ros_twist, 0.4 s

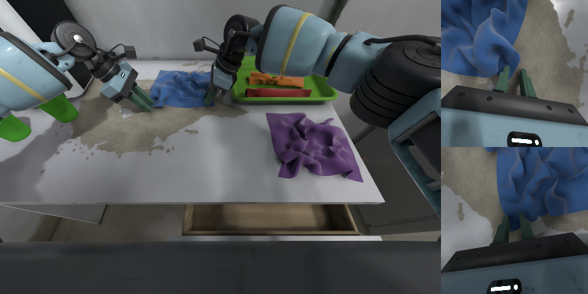R 653 42 142, -1 46 -89, 100 0 -1, 22. L 626 233 138, 0 -47 -88, -100 -1 0, 22. Base. Head 0 57. Camera 234 0 495, 54 0 -84, 0 -100 0

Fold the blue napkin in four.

right_twist: {linear: {x: 0.000, y: 0.000, z: 0.000}, angular: {x: 0.00, y: 0.00, z: 0.00}}
right_gripper: {position: 0.022}
left_twist: {linear: {x: 0.015, y: -0.002, z: 0.013}, angular: {x: 0.02, y: 0.01, z: 0.00}}
left_gripper: {position: 0.022}
cmd_vel: {linear: {x: 0.000, y: 0.000}, angular: {z: 0.000}}
head: {pan: 0.00, tilt: 0.00}
